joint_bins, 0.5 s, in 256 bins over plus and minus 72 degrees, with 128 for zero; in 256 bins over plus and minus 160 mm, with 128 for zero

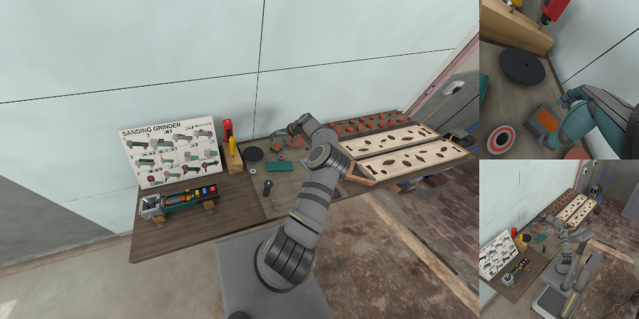R joints 51 61 33 57 7 53 -75, 579 -237 58, 0 0 -100, 83 55 0, 62, tips 12 2 104, 18 77 105, 3 77 105. Torso joints 586. Base. Camera 15 137 675, 63 -17 -76, -27 -96 0

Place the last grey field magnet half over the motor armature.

128 131 127 130 128 123 127 196 128 128 128 128 128 128 128 128 128 128 128 128 128
